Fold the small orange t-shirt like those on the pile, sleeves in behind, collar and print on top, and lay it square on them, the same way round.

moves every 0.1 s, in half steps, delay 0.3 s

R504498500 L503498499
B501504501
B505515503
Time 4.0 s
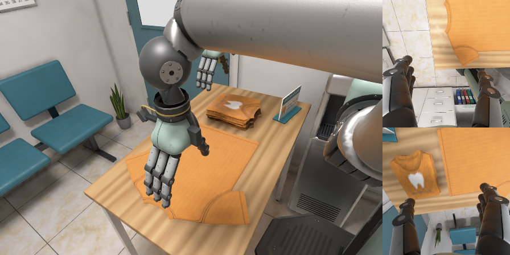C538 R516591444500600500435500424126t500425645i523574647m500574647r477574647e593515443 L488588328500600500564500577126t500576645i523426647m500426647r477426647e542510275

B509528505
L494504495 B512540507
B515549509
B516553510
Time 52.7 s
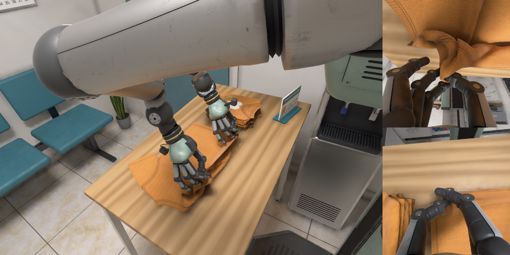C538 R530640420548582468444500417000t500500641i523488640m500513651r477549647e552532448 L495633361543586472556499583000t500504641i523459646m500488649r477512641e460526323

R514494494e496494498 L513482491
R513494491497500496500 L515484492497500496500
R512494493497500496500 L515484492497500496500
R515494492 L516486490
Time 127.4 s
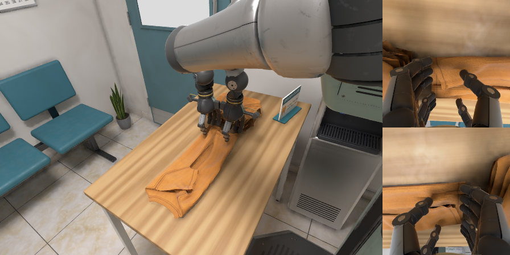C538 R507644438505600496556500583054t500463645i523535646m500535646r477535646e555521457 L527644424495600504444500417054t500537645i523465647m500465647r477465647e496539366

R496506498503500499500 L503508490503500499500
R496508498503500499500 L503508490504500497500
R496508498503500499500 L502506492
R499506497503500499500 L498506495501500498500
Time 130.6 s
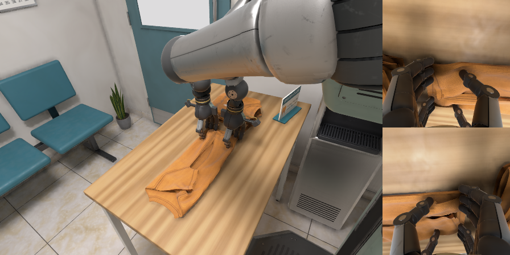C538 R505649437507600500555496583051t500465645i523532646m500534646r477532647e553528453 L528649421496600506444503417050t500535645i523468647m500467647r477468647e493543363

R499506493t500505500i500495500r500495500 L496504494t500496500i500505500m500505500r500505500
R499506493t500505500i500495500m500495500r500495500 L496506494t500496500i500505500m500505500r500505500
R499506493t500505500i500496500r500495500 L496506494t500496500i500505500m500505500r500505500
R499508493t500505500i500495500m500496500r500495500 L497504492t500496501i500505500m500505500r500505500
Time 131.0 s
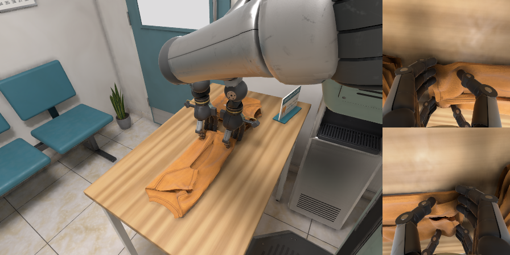C538 R504649436507600500556496583043t500470645i523526646m500531646r477527647e552528452 L527649420497600506444503417040t500530645i523474647m500472647r477473647e492543362

R499506493t500505500i500496500m500496500r500495500 L497504492t500496501i500505500m500505500r500505500
R499506493t500505500i500496500m500496500r500494499 L496506494t500496501i500505500m500505500r500505500
R499506493t500505500i500496500m500496500r500494499 L496506494t500496500i500505500m500505500r500505500
R499506493t500504500i500496500m500496501r500495500 L497506492t500496500i500505500m500505500r500506500
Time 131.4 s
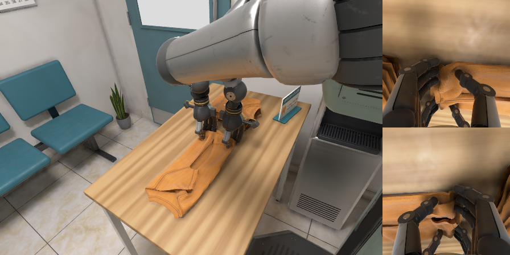C538 R503650435507600500556496583035t500475645i523521646m500528646r477522647e551528452 L526649419497600506444503417031t500526644i523479647m500477647r477478647e491543362

R499506493t500504500i500496500r500495500 L497506492t500496500i500506500m500505500r500506500
R499506493t500504500i500495500m500496500r500495500 L497504492t500496501i500506500m500505500r500506500
R499508493t500504500m500495500r500495500 L497504492i500506500m500505500r500506500
R498506490t500504500i500495500r500495500 L496506494t500496500i500506499m500505500r500506499
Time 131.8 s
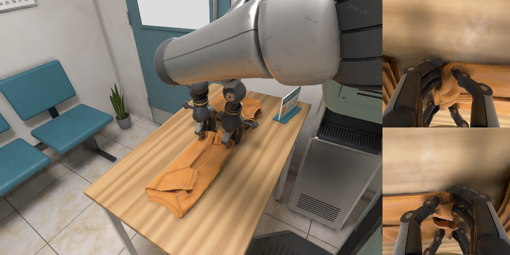C538 R503650434507600500556496583027t500479645i523516646m500524646r477516646e551528451 L526649417497600506444504417021t500521644i523485647m500483646r477484647e490543361

R498506490t500504500i500495500r500494499 L495506491t500496500i500506499m500505500r500506499
R497506492t500504500i500495500m500496500r500494499 L495506491t500496500i500505500m500505500r500506499
R499506493t500504501i500495500m500497501r500494500 Lt500496501i500504501m500505500r500506500
Ri500495500m500497501 Lt500496500i500504500m500501499r500506499
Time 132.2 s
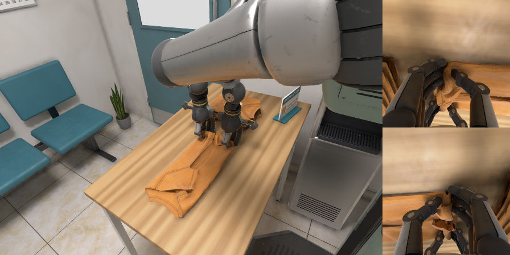C538 R502650433507600500556496583019t500484644i523512646m500520646r477512647e550529450 L525649417497600507444504417012t500517645i523492647m500487647r477490647e489543360

Rt500504501i500495500m500497501r500494500 Lt500501500i500504500m500501499r500507499
Rt500505500i500495500m500496500r500493499 Lt500495498i500503498m500505498r500504498
Rt500502500i500495500m500495500r500492499 L500506496t500486494i500507497m500510497r500509496
Rt500501499m500495500r500497499 Lt500478489i500510494m500515495r500513493
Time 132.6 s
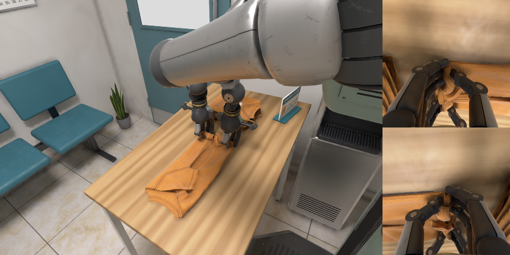C538 R502649433507600500555496583013t500487645i523506647m500518646r477508648e549529450 L525649416497600507444504417009t500515645i523497647m500489647r477493648e488543359

Rm500495500r500498498 Lt500476487i500510494m500516494r500514493
R502506496t500506498i500498499m500498500r500494498 Lt500478488i500507496
Rt500516493i500494496m500494497r500489495
Rt500524488i500489494m500489495r500484493 Li500501500
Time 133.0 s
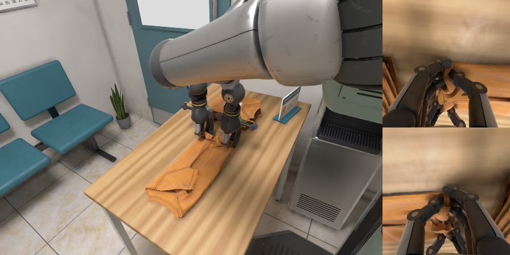C538 R502649433507600500555496583010t500487646i523501647m500516647r477506648e549529450 L524649416497600507444504417005t500511644i523504644m500489647r477496646e488543359

Rt500526486i500489494m500487495r500483492
hold
Rt500522487r500485493
Ri500499500
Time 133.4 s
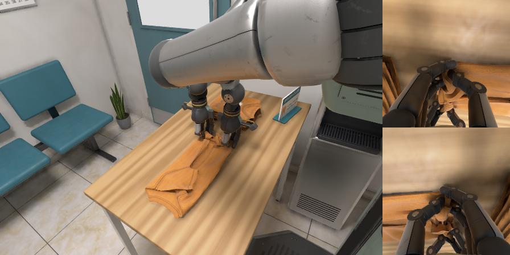C538 R502649433507600500555496583007t500491644i523495644m500515646r477504647e549529450 L524649416497600507444504417004t500510643i523510640m500488647r477497646e488543359

L499504497
R500498496 L498498495
R498490495 L497492492
R495482493 L497484492t500480489
R494476490 L496476489
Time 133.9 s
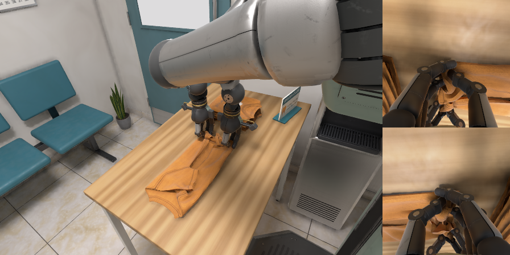C538 R502650432507600500555496583006t500492644i523488640m500516646r477503647e549529450 L524649416497600507444504417004t500510643i523510641m500488647r477497646e488543359

R493470488 L495470487499500502500
R492466485498500499500 L494468486
R490464484 L493466483502498501500
R487464480 L490466480
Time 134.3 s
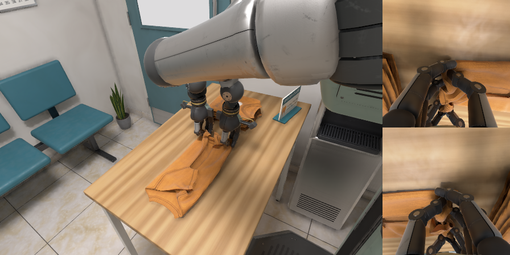C538 R501646431507600500555496583005t500494643i523488641m500517647r477501646e549527450 L523646415497600507444504417004t500509643i523510641m500488648r477498646e486541358

R485462477503500499500 L487466476504500502500
R482462473504500497500 L485464475504500502500
R481462471504502497500 L485464471504500500500e468474473
R480462468503502499500 L484466468506500501500
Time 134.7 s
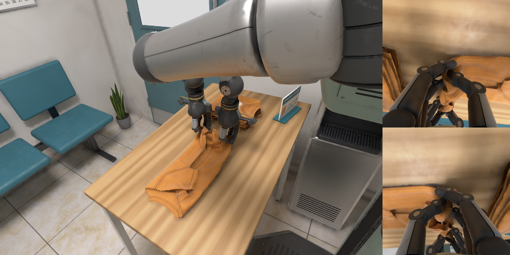C538 R499639428508600499555497583005t500494643i523488641m500517647r477501646e548523450 L521639411496600508445504417004t500509643i523510641m500488648r477498646e481538355

R481464466503500499500 L483468467505500503500
R481466466504500497500 L483470467504500502500
R476468466505500498500 L481472466504498500500
R479472465505500498500 L481474466506498501500
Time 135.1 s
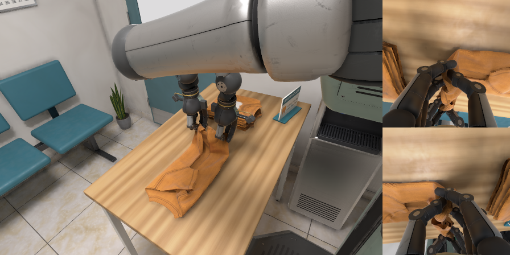C538 R495631422509600501556494583005t500494643i523488641m500517647r477501646e544518446 L517632406495599512444507417004t500509643i523510641m500488648r477498646e474532349

R479474465504500497500 L483476467506500501500
R480476468504500497500 L482478469504500500500
R482480469504500497500 L484482470504500500500
R484482470504500497500 L485484471504498500500
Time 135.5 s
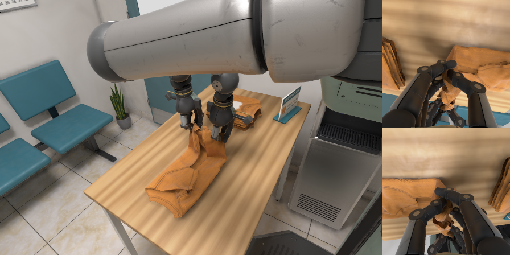C538 R490625415511599504555490583005t500494643i523488641m500517647r477501646e539515439 L513625399494599516445510417004t500509643i523510641m500487648r477498646e467529341

R485486472503500499500 L486486473504498500500
R485488475503500499500 L489488477504500502500e485486472
R489490481503500499500 L491490482504500502500
R494492486 L494492486
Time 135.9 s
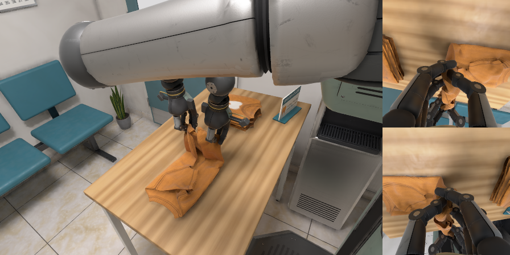C538 R486621408514599507555487583005t500494643i523488641m500517647r477501646e534514431 L509621392494598520445514418004t500509643i523510641m500487648r477498646e462527332

R497494492 L498496490
hold
hold
hold
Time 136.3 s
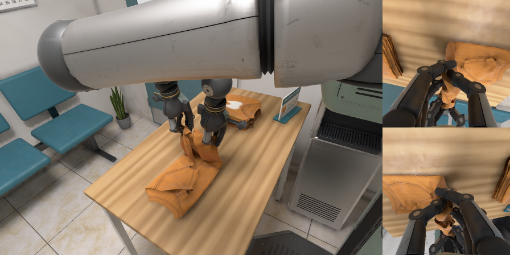C538 R483619403514599509555485582005t500494643i523488641m500517647r477501646e531513425 L506619388494597522445516418004t500509643i523510641m500487648r477498646e459525327

hold
hold
hold
R504500502502502501500 B500500501
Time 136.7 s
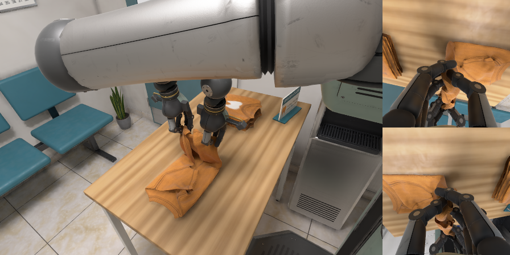C538 R483618403514599509555485582005t500494643i523488641m500517647r477501646e531513425 L506619388494597522445515418004t500509643i523510641m500487648r477498646e459525326

R506500505 L505498504500502500500 B500500503
R509498509500502500500 L507498508 B500500505
R509498513500504500500 L509500509500502500500 B500500508
R513498515500504500500 L511500510500504500500 B500500510
R514498516500506500500 L512498512500506500500 B500500512
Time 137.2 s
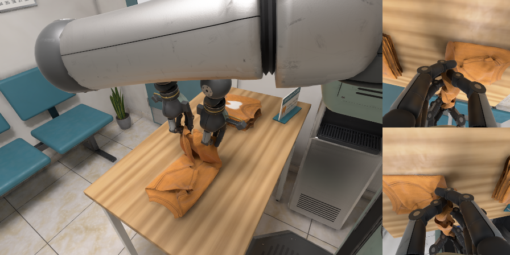C538 R483619403514599509555484582005t500494643i523488641m500517647r477501646e531513425 L506619388494597522445515418004t500509643i523510641m500487648r477498646e459525326

R516498521500506500500 L514498516500506500500 B500500514
R517498524500506500500 L515498519500506500500 B500500516
R518498527500508500500 L517498520500506500500 B500500517
R521498530500508500500 L519498520502506501500 B500500519
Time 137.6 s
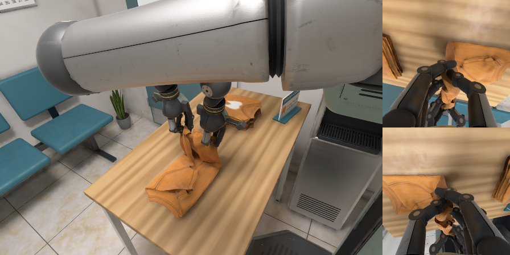C538 R483619403515599509555484582005t500494643i523488641m500517647r477501646e530513427 L506619388494597522445515418004t500509643i523510641m500487648r477498646e460525325

R523498531500508500500 L520498523502508501500 B500500521
R523498531499508502500 L519498525500508500500 B500500522
R524498532500510500500 L519498525500510500500 B500500522
R525498535500510500500 L520498523500510500500 B500500522
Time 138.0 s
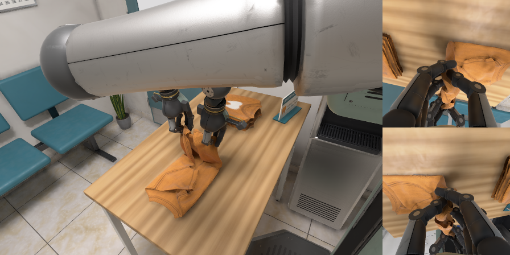C538 R483619403515598509555484582005t500494643i523488641m500517647r477501646e527512430 L506619388494597523445516418004t500509643i523510641m500487648r477498646e463526322

R524498534500510500500 L522498524500508500500 B500500523
R524498534500510500500 L521498526500508500500i500501500 B500500524
R524498532500510500500 L519498525500510500500 B500500523
R524498532500508500500 L519498525500510500500 B500500523
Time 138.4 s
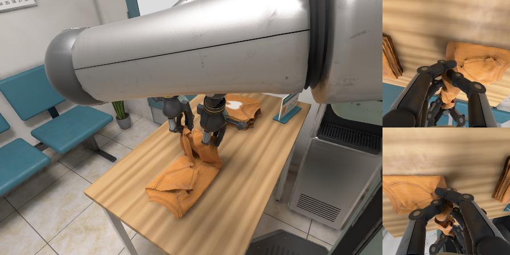C538 R483619404514599509555485582005t500494643i523488641m500517647r477501646e525512434 L506619388494597522445516418004t500509643i523510641m500487648r477498646e466526319

R524498532500508500500 L519498525500508500500e511498528 B500500522
R523498531500510500500 L520498523502508501500e511494528 B500500522
R521498530500508500500 L518498522502508501500 B500500520
R520498528500508500500 L517498520500508500500 B500500519
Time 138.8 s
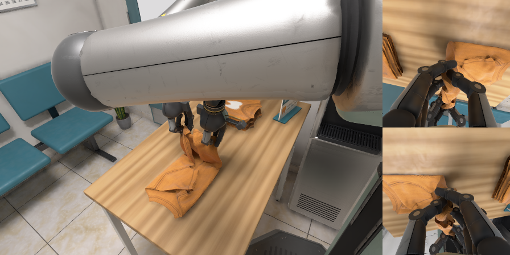C538 R483619403514599509555485582005t500494643i523488641m500517647r477501646e522512437 L506619388494597522445515418004t500509643i523511641m500487648r477498646e469527316

R519498525502508501500 L516498517500506500500 B500500518
R516498521502506501500 L514500516500506500500 B500500516
R515498519500506500500 L512500512 B500500514
R514498516 L512498512500504500500 B500500512
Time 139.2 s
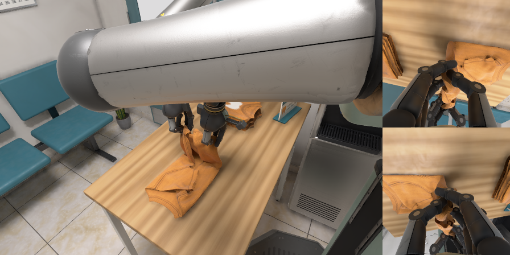C538 R483619403514599509555485582005t500494643i523488641m500517647r477501646e519511439 L506619388494597522445516418004t500509643i523511641m500487648r477498646e472526314

R511498514500504500500 L511498510500504500500 B500500511
R508498511 L508498506 B500500508
R505500507500502500500 L505498503500502500500 B500500505
R505500504500502500500 L504498502 B500500503
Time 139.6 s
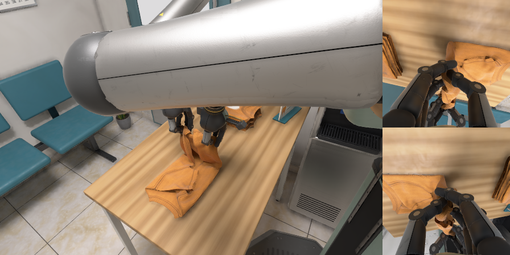C538 R483618403514599509554485582005t500494643i523488641m500517647r477501646e517511441 L506619388494597522445515418004t500509643i523511641m500487648r477498646e474526313

hold
hold
hold
R499498493 L497500492
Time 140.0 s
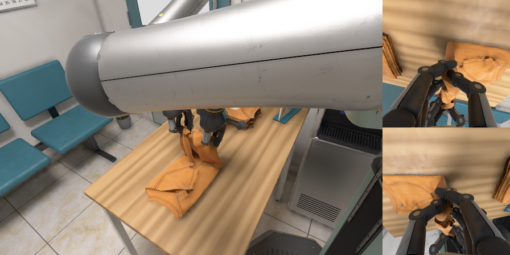C538 R483619403514599509555485582005t500494643i523488641m500517647r477501646e516511441 L506620387494597522446515417004t500509643i523511641m500487648r477498646e475526312

R494500486e487494480 L494500486502500501500
R490502480503500499500e480492468 L492500480503500499500
R490504475e479494461 L489502477503500499500
R489504472504500497500 L485506475503500499500
R485504472 L484506474504500500500
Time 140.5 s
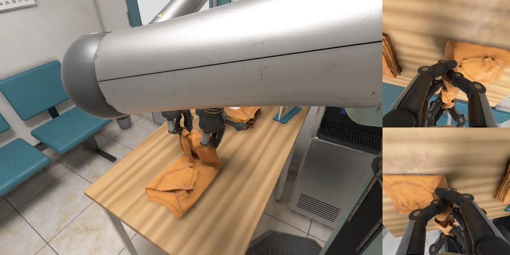C538 R482619402514599509555484582005t500494643i523488641m500517647r477501646e516510440 L505619386494597523445516418004t500509643i523511641m500487648r477498646e475526310

R487512472504502497500 L487512472504500500500
R484510470 L485510472504500500500
R484514470503500499500 L483512472504500500500
R485516472505500498500 L483514472505500498500
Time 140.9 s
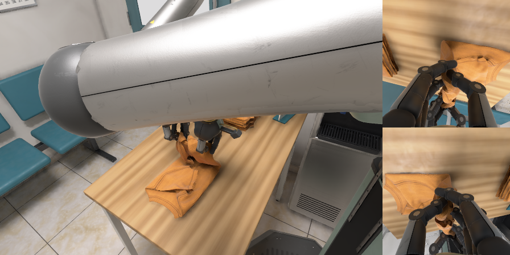C538 R479621396516598511554481582005t500494643i523488641m500517647r477501646e511510432 L501621381495597525445518418004t500509643i523511641m500487648r477498646e473526303

R485518472 L483518472
R485522472503500499500 L485522472504500497500
R485526475503500499500 L485526477504500497500
R486528478505500498500 L485528477504500497500
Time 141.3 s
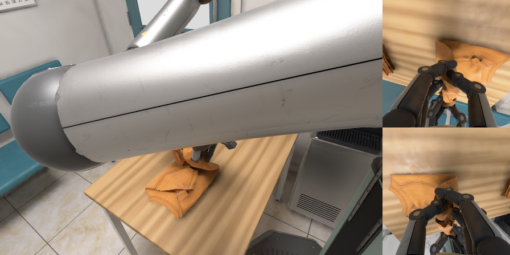C538 R475624390518597514554478581005t500495643i523488641m500517647r477500646e507514422 L497625375496596528446522419004t500509643i523511641m500487648r477498646e472528293

R488528479 L488528479
R489526481503500499500 L490528480503500499500
R492526485 L490524484
R494524486 L494524486
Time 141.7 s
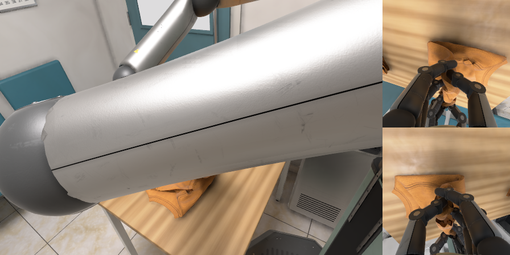C538 R471630384520596517554475580005t500495643i523488641m500517647r477500646e505519411 L493631370498595531446525420004t500508643i523511641m500487648r477498646e472531284

R495522488 L495522488
R495518491e501524480 L495518491
R497514492e501522485 L497514492
R499510497 L500510496
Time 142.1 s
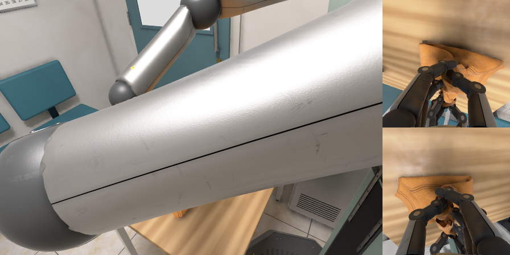C538 R469636381521596518554473580005t500495643i523488641m500517647r477500646e505525401 L491637366499595532446526420004t500508643i523511641m500487648r477498646e473535280

R500504500
L503502499
hold
hold
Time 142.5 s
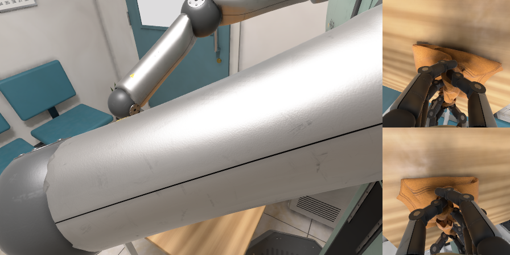C538 R468640379521596518554474580005t500495643i523488641m500517647r477500646e505528398 L490640365498595532446526420004t500508643i523511641m500487648r477498646e473537278

hold
hold
hold
R504498502
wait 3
R504502502499500502500t500518489i500501500r500489494 L504502502i500499500
R504506502t500507495i500512504m500492497r500500498 L504506502t500492495i500489504m500509496r500501498
R504508502497500501500t500485501i500526506m500507499r500514500 L503506504497500501500t500513501i500470507m500491499r500481501e497496514
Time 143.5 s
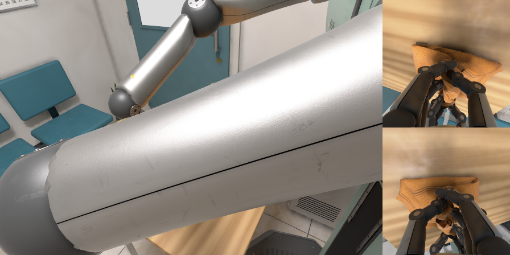C538 R468640379521596518554474580005t500495643i523488641m500517647r477500646e505529398 L490640365498595532446526420004t500508643i523511641m500487648r477498646e473537278

R502506501t500475503i500544506m500517500r500528501 L503506504496500500500t500527502i500459505m500481499r500468501
R504504502497500501500t500468502i500536503m500519500r500533501 Lt500530502i500468502r500470500
R504502502496500503500t500475501 L502502501497498501500t500522501i500482500m500483499r500481500
R504500502496500505500t500486500i500511499m500506500r500513500 L501500498495498502500t500511500i500489499
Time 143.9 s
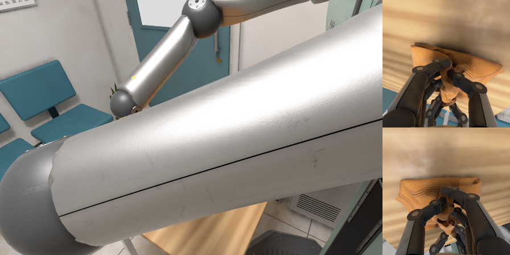C538 R467641379520597517554475580013t500489643i523504645m500520646r477507646e505529399 L490641365498595531446525420012t500513643i523494646m500484647r477489646e473538279

R503498499496500505500 L500498500494500504500t500504500i500493500m500495500
R503498499496500505500t500499500r500501500 L500498500494502504500t500501500
R501498498494500504500 L501498498494500504500
R499498497494500504500 L501498498494500504500
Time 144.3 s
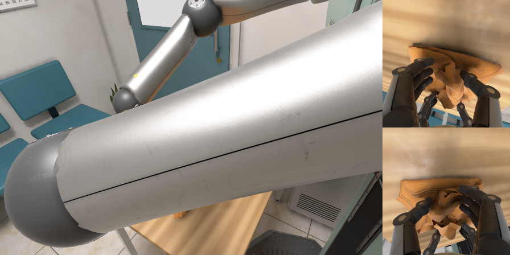C538 R467642379518597514554478581055t500463645i523534647m500536647r477536647e505529402 L490642365498596528446522419055t500538645i523467646m500465646r477465647e473537282

R499496497494500504500 L501498498494500504500
R502496496494500504500 L500498496494500504500
R500498496496500505500 L500498496495500502500
R500498496496500505500 L498498495495500502500
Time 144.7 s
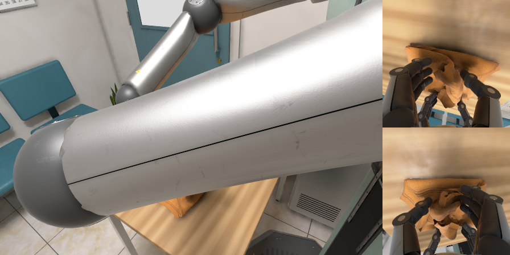C538 R467642379515598510555483582056t500462645i523536647m500536647r477536647e506529406 L490642365495597523445517418056t500538645i523464647m500464647r477464647e473537285

R498498495494500504500 L498498495494500504500
R498498495494500504500 L499500493494500504500
R498498495495500502500 L498498495494500504500
R499498493496500503500 L496498494
